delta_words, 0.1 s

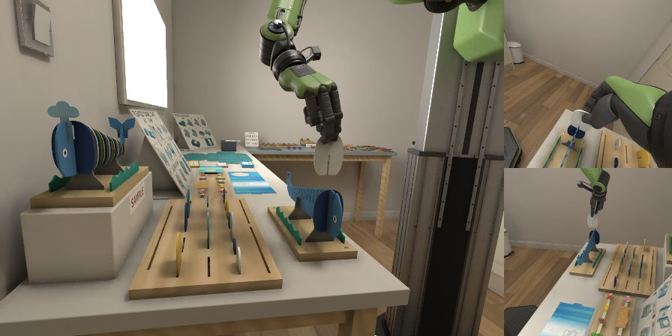R 137 26 488, 30 96 0, 21 -7 -97, 0, tips 15 41 124, 21 55 124, 4 54 124, -10 40 66. Base. Camera 250, 1 18 98, 100 -3 0

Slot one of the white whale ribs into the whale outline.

R down 4t501510496i500495498m500496498r500500500 B500500500
